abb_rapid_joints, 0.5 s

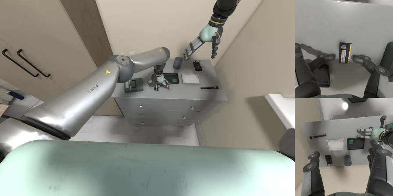R joints 125 28 -124 75 -84 33 39, 617 -267 312, 0 0 -100, 0 100 0, 126, tips 0 -75 145, 23 74 147, 0 74 147, -23 74 147. L joints 83 -16 -116 32 -70 14 53, 630 -52 10, 4 0 -100, 0 100 0, 41, tips 0 30 129, 23 -102 129, 0 -28 130, -23 -102 129. Torso joints 757. Camera 125 1 648, 52 2 -85, 4 -100 0
T_ROB_R: MoveAbsJ [125.2,28.0,-124.0,74.8,-83.6,33.3,39.3], vmax, fine, tool0;
T_ROB_R: g_MoveTo 126.1;
T_ROB_R: Set_thumb [0.0,-75.3,145.1];
T_ROB_R: Set_index [23.0,73.6,146.7];
T_ROB_R: Set_middle [0.0,73.6,146.7];
T_ROB_R: Set_ring [-23.0,73.6,146.7];
T_ROB_L: MoveAbsJ [83.1,-16.2,-115.9,31.8,-69.7,14.4,52.6], vmax, fine, tool0;
T_ROB_L: g_MoveTo 41.0;
T_ROB_L: Set_thumb [0.0,30.2,128.9];
T_ROB_L: Set_index [23.0,-102.4,129.1];
T_ROB_L: Set_middle [0.0,-28.5,130.2];
T_ROB_L: Set_ring [-23.0,-102.4,129.1];
Set_torso [756.8];

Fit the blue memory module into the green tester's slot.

T_ROB_L: MoveAbsJ [81.8,-17.4,-117.2,29.3,-69.0,15.3,51.8], vmax, fine, tool0;
T_ROB_L: g_MoveTo 41.4;
T_ROB_L: Set_thumb [0.0,30.7,128.8];
T_ROB_L: Set_index [23.0,-103.5,129.2];
T_ROB_L: Set_middle [0.0,-28.7,130.3];
T_ROB_L: Set_ring [-23.0,-103.5,129.2];
